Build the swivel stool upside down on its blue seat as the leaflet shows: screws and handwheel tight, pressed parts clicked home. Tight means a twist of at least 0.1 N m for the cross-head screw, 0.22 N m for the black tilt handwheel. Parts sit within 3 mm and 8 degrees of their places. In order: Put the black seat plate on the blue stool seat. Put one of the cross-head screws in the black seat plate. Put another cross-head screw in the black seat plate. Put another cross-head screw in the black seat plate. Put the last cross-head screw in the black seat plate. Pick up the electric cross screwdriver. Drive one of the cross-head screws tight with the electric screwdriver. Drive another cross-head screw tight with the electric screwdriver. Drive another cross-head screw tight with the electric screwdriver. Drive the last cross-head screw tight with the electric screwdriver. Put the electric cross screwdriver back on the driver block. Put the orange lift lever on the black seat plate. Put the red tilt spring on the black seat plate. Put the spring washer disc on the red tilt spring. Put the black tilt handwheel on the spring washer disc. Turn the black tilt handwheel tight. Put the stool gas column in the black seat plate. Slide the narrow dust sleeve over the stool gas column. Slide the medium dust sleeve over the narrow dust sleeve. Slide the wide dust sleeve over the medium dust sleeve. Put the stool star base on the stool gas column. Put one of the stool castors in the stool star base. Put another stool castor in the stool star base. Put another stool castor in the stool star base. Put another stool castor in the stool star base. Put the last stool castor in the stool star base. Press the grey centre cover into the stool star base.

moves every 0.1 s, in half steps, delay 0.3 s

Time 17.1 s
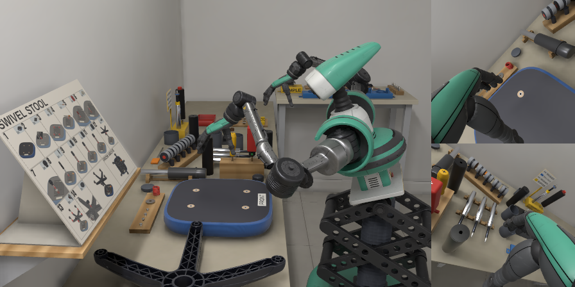C519 R568623749500600500405500531096t515488623i521606624m504606625r487607622l472604602e662603780 L500637638500600500595500469096t515512623i521394624m504394625r488393622l472396602e549633561

hold
L501498503500502500500
L504496515501508498500
L510492534503520495500e486492515
L520486556503532493500e479484525
L529480578504546491500e471478537
L541470595504558491500e466470548
L553460607504566491500e463458558
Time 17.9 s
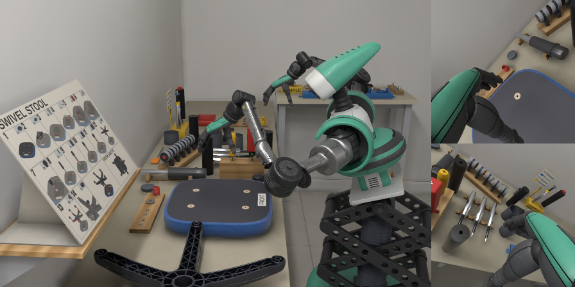C519 R568623749500600500405500531096t515488623i521606624m504606625r487607622l472604602e662603780 L501636642502600500592499462096t515512623i521394624m504394625r488393622l472396602e548633563

L565450615505570494500e464444565
L577444617506574496500e471432570
L588440613505576498500e478426574
L593434607506572501500e490410577
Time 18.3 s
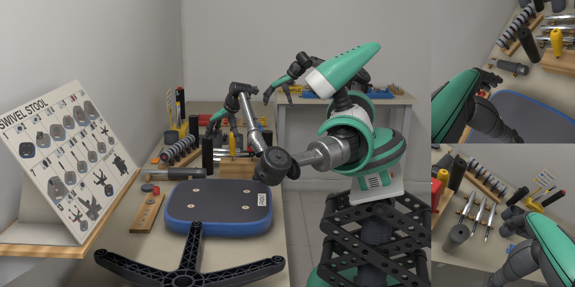C519 R568623749500600501405500531096t515488623i521606624m504606625r487607622l472604602e662603780 L510630661509600500569494428096t515512623i521394624m504394625r488393622l472396602e540626573

L592436600505566503500e500408573
L587438591507558503500e515404570
L581444581506550505500e525410563
L571452569506540505500e531420555
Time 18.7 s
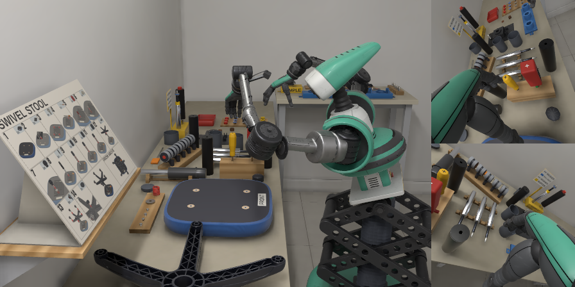C519 R568624749500600501405500531096t515488623i521606624m504606625r487607622l472604602e662603780 L528618685510599496521494403096t515512623i521394624m504394625r488393622l472396602e536610589

L558458559508530506500e536428546
L546466548508524506500e535442534
L534474536506516505500e529458527
L523480526505510504500e522472519
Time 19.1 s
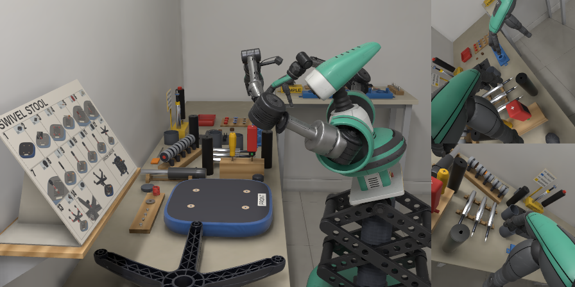C519 R568624749500600500405500531096t515488623i521606624m504606625r487607622l472604602e662603780 L545607702505600496484497401096t515512623i521394624m504394625r488393622l472396602e540591603

L512490512503506504500e511486510
Le504494502
hold
L500500500
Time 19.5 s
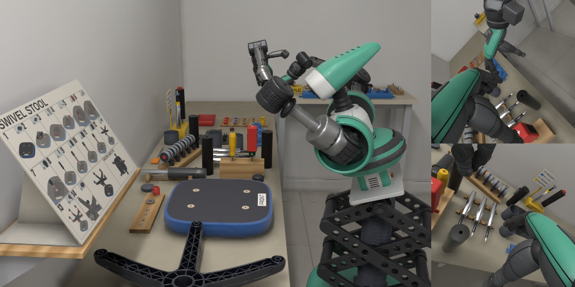C519 R568624749500600500405500531096t515488623i521606624m504606625r487607622l472604602e662603780 L552601711501600499470500404096t515512623i521394624m504394625r488393622l472396602e547581610

hold
B500499500
B501495501
B503489503
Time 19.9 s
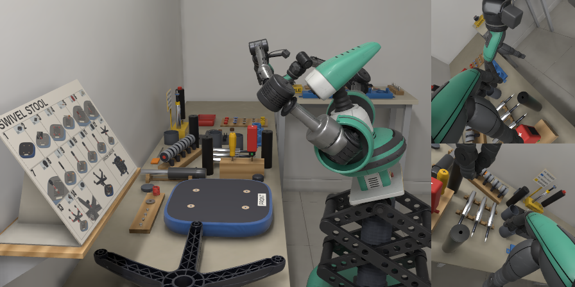C519 R568623749500600500405500531096t515488623i521606624m504606625r487607622l472604602e662603780 L553601711500600500469500405096t515512623i521394624m504394625r488393622l472396602e547580610

B506481505
B508474506
B510467507
R501500503 B512460509
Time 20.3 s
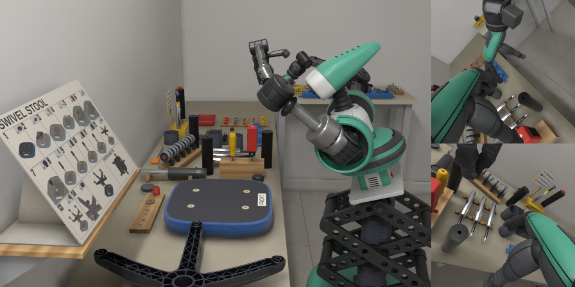C519 R568623750500600501405500531096t515488623i521606624m504606625r487607622l472604602e662603782 L553601712500600500470500405096t515512623i521394624m504394625r488393622l472396602e547580612

B514454511
B515449512
B516445513
B518441514
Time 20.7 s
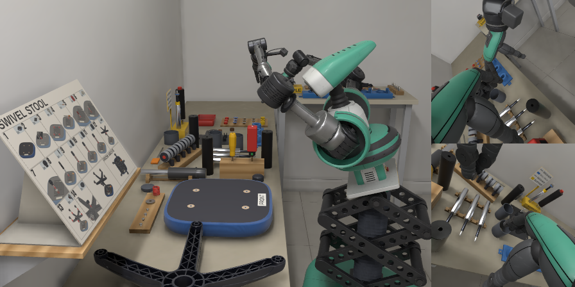C519 R566623763500600501404500529096t515488623i521606624m504606625r487607622l472604602e660603797 L551601725500600500472500404096t515512623i521394624m504394625r488393622l472396602e549580624

B519437515
B520434516
B521432516
B521431516
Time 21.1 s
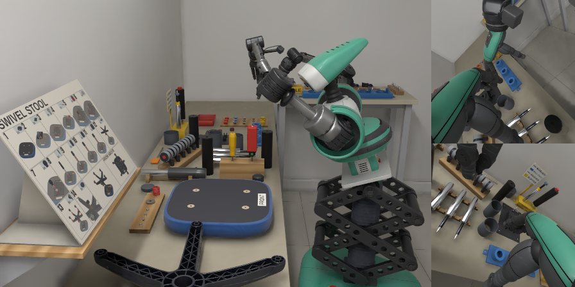C519 R563623785500600501403500525096t515488623i521606624m504606625r487607622l472604602e655603822 L550601746500600500476500403096t515512623i521394624m504394625r488393622l472396602e550580644

B521431516
B521431516
B521432516
B520434516
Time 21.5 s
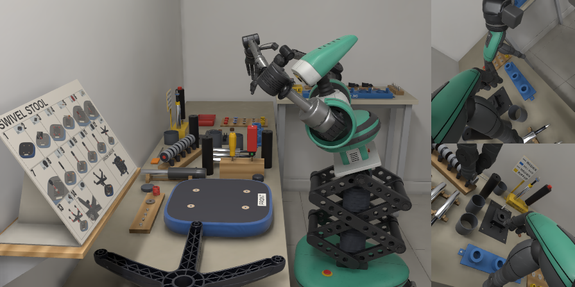C519 R557623811500600500402500521096t515488623i521606624m504606625r487607622l472604602e647603852 L546601772500600500480500402096t515512623i521394624m504394625r488393622l472396602e552580670

B519437515
B518440514
B517445513
B515450512
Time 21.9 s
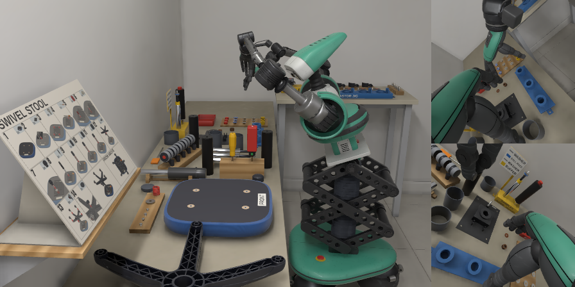C519 R550623837500600500401500516096t515488623i521606624m504606625r487607622l472604602e638603882 L541601797500600500485500401096t515512623i521394624m504394625r488393622l472396602e551580696

B513455511
B511460510
B510467508
B508473506
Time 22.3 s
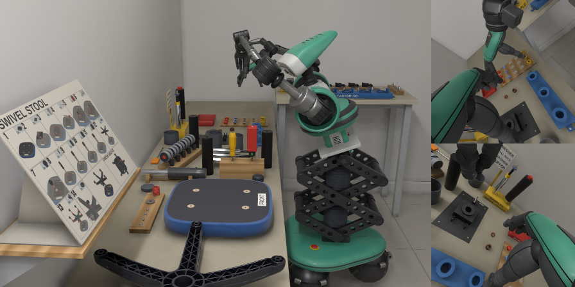C519 R543624859500600500401500512096t515488623i521606624m504606625r487607622l472604602e630603907 L535601818500600500489500401096t515512623i521394624m504394625r488393622l472396602e550580718

B506481504
B503488503
hold
hold
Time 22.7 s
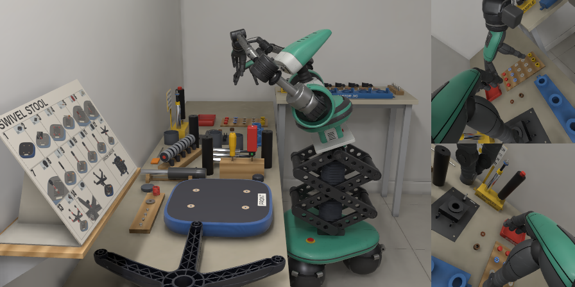C519 R539623872500600500400500509096t515488623i521606624m504606625r487607622l472604602e624603922 L532601831500600500491500400096t515512623i521394624m504394625r488393622l472396602e549580731

hold
hold
hold
hold
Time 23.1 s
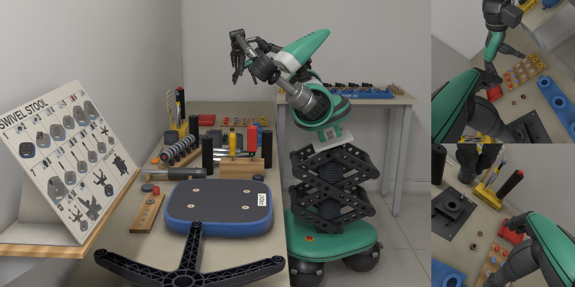C519 R538623874500600500400500509096t515488623i521606624m504606625r487607622l472604602e623603925 L531601833500600500492500400096t515512623i521394624m504394625r488393622l472396602e549580733

hold
hold
L493514501e489514499
L483532503e479528499
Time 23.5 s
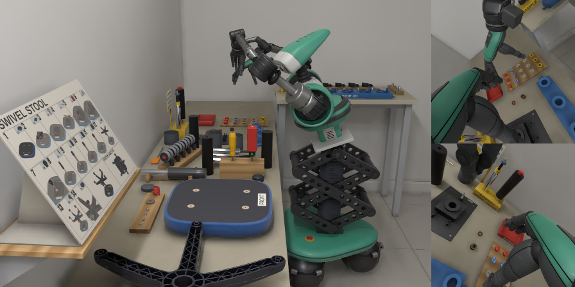C519 R538623874500600500400500509096t515488623i521606624m504606625r487607622l472604602e623603925 L531601833500600500492500400096t515512623i521394624m504394625r488393622l472396602e549580733

L471554504
L462572504
L458584504
L455588505e479538499
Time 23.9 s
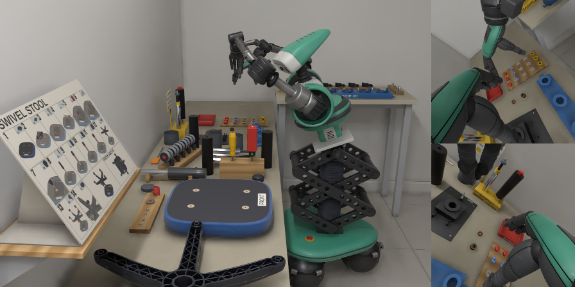C519 R538623874500600500400500509096t515488623i521606624m504606625r487607622l472604602e623603925 L529605834500600500492500400096t515512623i521394624m504394625r488393622l472396602e547583733

L455588505e481534502
L455588505e480538506
L455588505e478542509
L454590504e478544509
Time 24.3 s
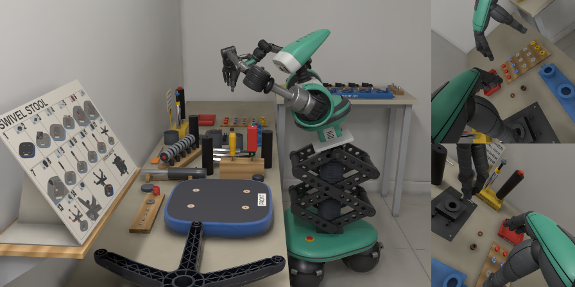C519 R538623874500600500400500509096t515488623i521606624m504606625r487607622l472604602e623603925 L520624835500600500492500400096t515512623i521394624m504394625r488393622l472396602e542591733

L454590504e481544513
L455590505499498502500e483540516
L455590505e484542519
L455586505
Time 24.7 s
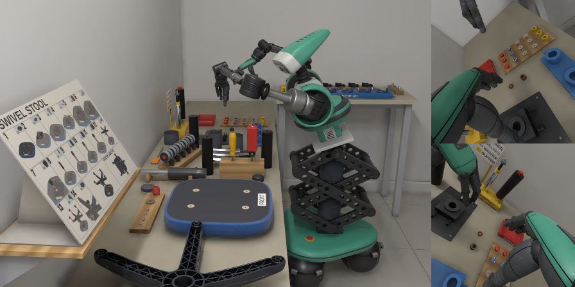C519 R538623874500600501400500509096t515488623i521606624m504606625r487607622l472604602e623603925 L509642836501600500492500400096t515512623i521394624m504394625r488393622l472396602e537600735

L461578503
L465566503
L476546504
L486530502
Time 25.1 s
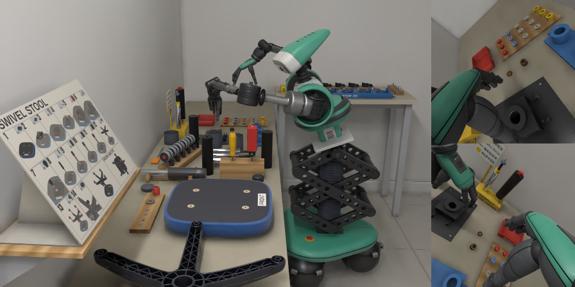C519 R538623874500600501400500509096t515488623i521606624m504606625r487607622l472604602e623603925 L500662837500600500492500400096t515512623i521394624m504394625r488393622l472396602e534610739

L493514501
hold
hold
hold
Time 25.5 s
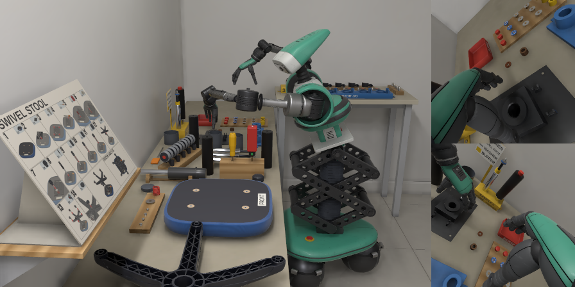C519 R538623874500600500400500509096t515488623i521606624m504606625r487607622l472604602e623603925 L495671838500600500492500400096t515512623i521394624m504394625r488393622l472396602e532617742

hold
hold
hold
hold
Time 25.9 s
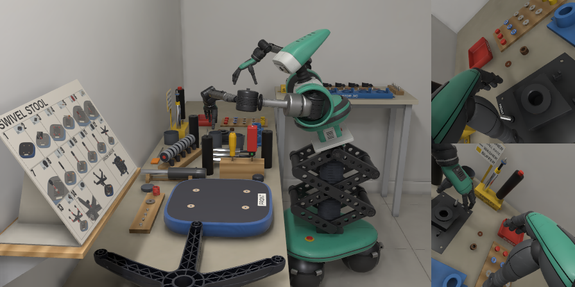C519 R538623874500600500400500509096t515488623i521606624m504606625r487607622l472604602e623603925 L495671838500600500492500400096t515512623i521394624m504394625r488393622l472396602e532617742

L514504498t500497501i500501501m500501500r500503500l500502501e501492494
L528514498500502500500t500486503i500507502m500504500e502492487
L537522498t500496501i500502501m500502500
L541528498500502500500t500501500m500502500
L544528497500502500500
L541530498
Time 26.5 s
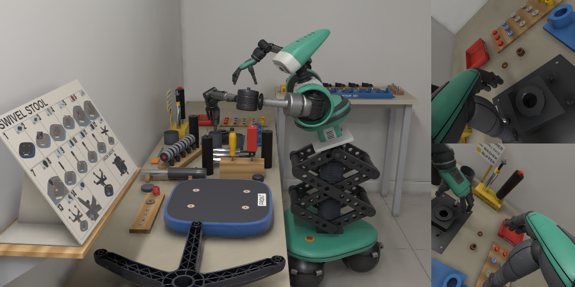C519 R538623874500600500400500509096t515488623i521606624m504606625r487607622l472604602e623603925 L499673838500600500491500400093t515505625i521398625m504396625r488396622l472398603e532616740

L528530498500502500500
L514530498
L504528500
L502522501e499502506
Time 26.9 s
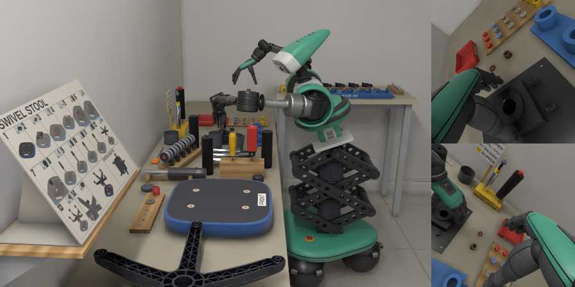C519 R538623874500600500400500509096t515488623i521606624m504606625r487607622l472604602e623603925 L507679837500600500490500400096t515509624i521397625m504397625r488396622l472398603e533617737

L502512501e500500504
L500502500
hold
hold
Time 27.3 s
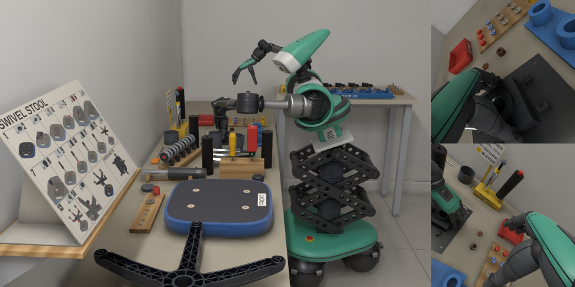C519 R538623874500600501400500509096t515488623i521606624m504606625r487607622l472604602e623603925 L508685837500600500490500401096t515509624i521397625m504397625r488396622l472398603e532619737

L500502500t500496500i500503500m500503500r500503500
Lt500494500i500506500m500505500r500505500l500501501
L500502500t500497501m500505500r500505500
L502502501t500498501i500505500m500505500r500505500
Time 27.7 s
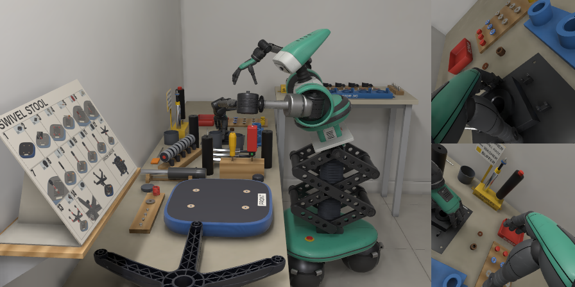C519 R538623874500600500400500509096t515488623i521606624m504606625r487607622l472604602e623603925 L508685837500600500490500401096t515509624i521397625m504397625r488396622l472398603e532619737

Li500506500m500505500r500505500l500503501
Li500506500m500505500r500505500l500503502
Lt500501500i500501500m500505500r500505500
Lm500505500r500505500l500499500
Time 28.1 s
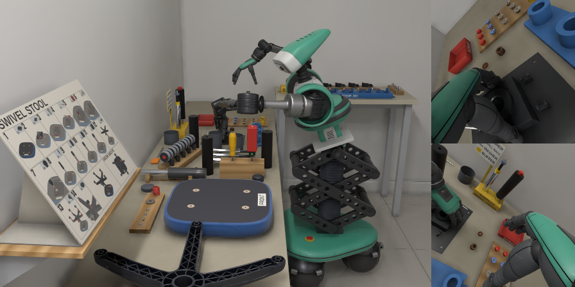C519 R538623873500600501400500509096t515488623i521606624m504606625r487607622l472604602e623603925 L508686837500600500490500401089t515507624i521404625m504403625r488403622l472399604e532619737

Lt500491502i500505501m500502500r500506500l500502501
Lt501469503i500517501m500507500r500504500l500507503
Lt502450498i499526499m500512499r500506500l501510504
Lt503446495i499530498m500516499r500508500
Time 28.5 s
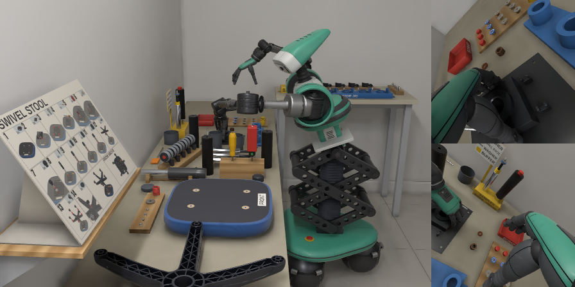C519 R538623874500600500400500509096t515488623i521606624m504606625r487607622l472604602e623603925 L508686837500600500490500401088t515509624i521405625m504406625r488407621l472401605e532620737

Lt502449494i499531497m500517498r500510501l500506502
L500492500
L500476500
L500458500
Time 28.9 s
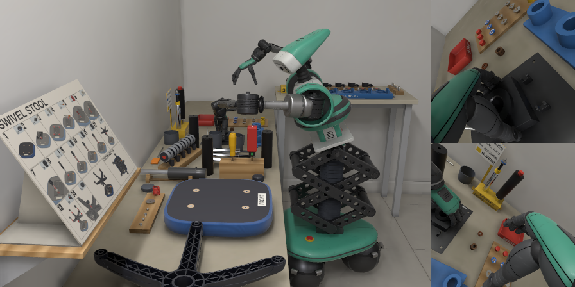C519 R538623874500600501400500509096t515488623i521606624m504606625r487607622l472604602e623603925 L508686837500600501489501401080t515501625i521407625m504406625r487406621l472407608e532620737

L499438502500494500500
L502416501500490500500t498449494r501508500l501501500e507452495
L502398501500484500500e512436494
L502386501500478500500e517430493
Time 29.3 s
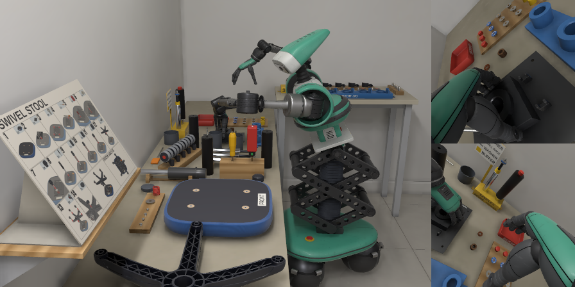C519 R537623874500600500400500509096t515488623i521606624m504606625r487607622l472604602e623603925 L508682837500600500490500401080t518502625i520407625m503407625r487408622l472410609e532619736

L503382499500476500500e520434492
L500384491499476502500t497449494l501500500e524438487
L493390477500474500500e527440480
L486400456503470499500e532446460
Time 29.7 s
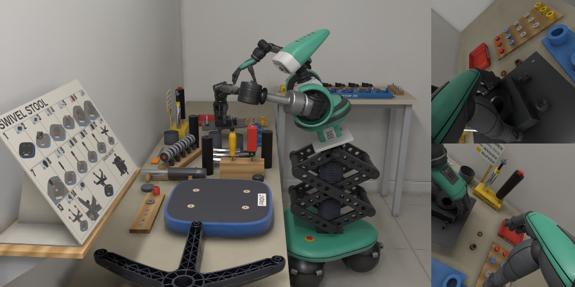C519 R538623874500600500400500509096t515488623i521606624m504606625r487607622l472604602e623603925 L508662837500600500503500400080t517502625i520407625m503407625r487408622l472409608e535607734

L478416430505468498500t497450494r501508500l500502501e533464440
L474438410505470498500e535480426
L469464399506472496500e536496420
L467476398506472496500e537502422
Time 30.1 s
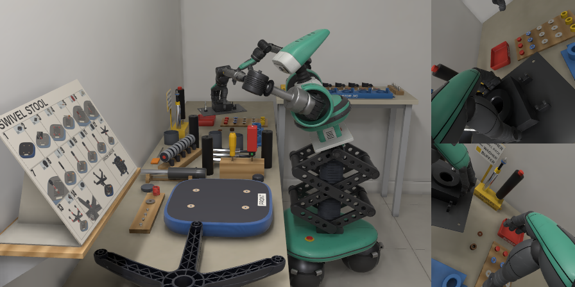C519 R538623874500600500400500509096t515488623i521606624m504606625r487607622l472604602e623603925 L506641830500600501524501403080t516502625i520407625m504407625r487407622l473408608e540595729

L466480395504474497500e537510427
L468478396505474498500e539512432
L468482396505474498500e539516437
L468480396505474498500e540514444
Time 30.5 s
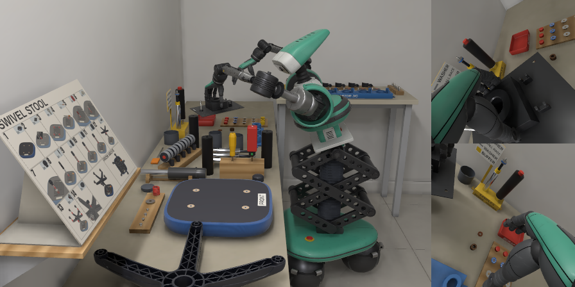C519 R537623874500600500400500509096t515488623i521606624m504606625r487607622l472604602e623603925 L499635809502600506545505411080t514502625i520408625m504407625r487407622l472409609e548593713

L468482396504474497500e538520449
L468482396504474497500e537520456
L468480396505474498500e537518460
L470480397506474496500i500530498m501516499l499501501e534516465
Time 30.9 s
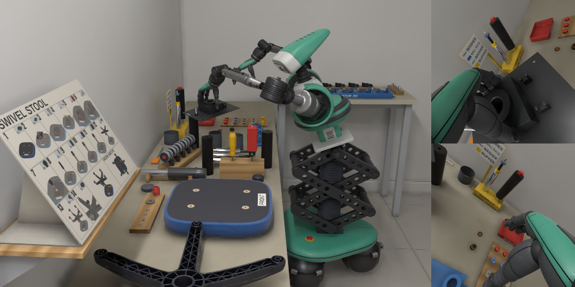C519 R538623874500600500400500509096t515488623i521606624m504606625r487607622l472604602e623603925 L492632787502599512561508421080t514502625i520408625m504407625r487407622l472409609e557597699

L470480397506474496500e532514471
L470480397504474497500
L471484395504474497500
L472482396505474498500
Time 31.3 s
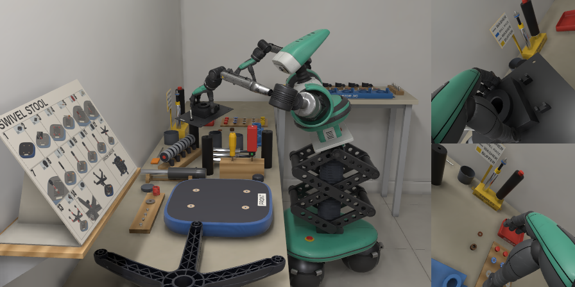C519 R538623874500600500400500509096t515488623i521606624m504606625r487607622l472604602e623603925 L484630765502599517576510435080t514502625i521408625m504407626r487407622l472409609e565602689

L480488393505472498500
L489494393504472497500
L496500394504470497500
L503502397503468499500
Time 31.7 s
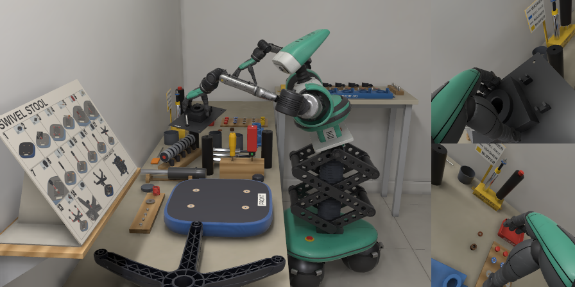C519 R537623873500600500400500509096t515488623i521606624m504606625r487607622l472604602e623603925 L478628743501598522587510452080t514502625i521408625m504407626r487407622l472409609e570606684

L512506401501466498500
L518512407498464499500
L526516408498464499500t501449495m501516498l498501500
L531520408498464499500
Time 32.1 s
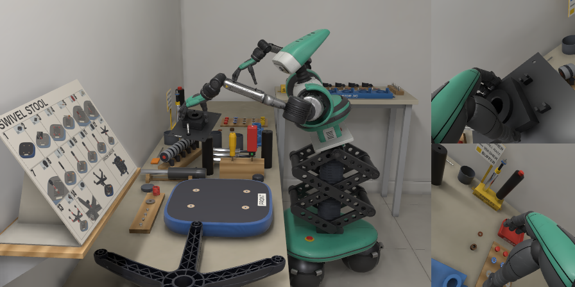C519 R537623873500600500400500509096t515488623i521606624m504606625r487607622l472604602e623603925 L477630720497597525596510474080t513502625i521408625m504407626r487407622l472409609e577612679

L535524408496464498500
L539526410497464496500
L541526411499464497500
L541528411498464499500
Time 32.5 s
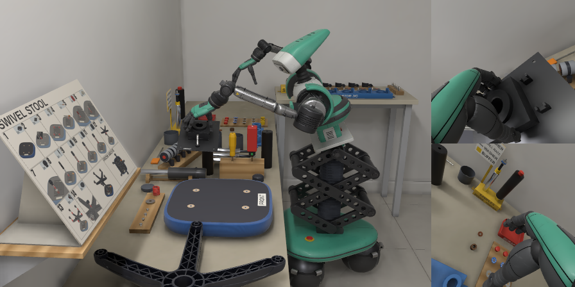C519 R538623873500600500400500509096t515488623i521606624m504606625r487607622l472604602e623603925 L481636700491597523600509501080t514503625i521408625m504407626r487407622l472410609e587620675

L541528411498462499500
L540526413498462499500
L539522414496464498500t502449495l499499500
L536518420497464496500
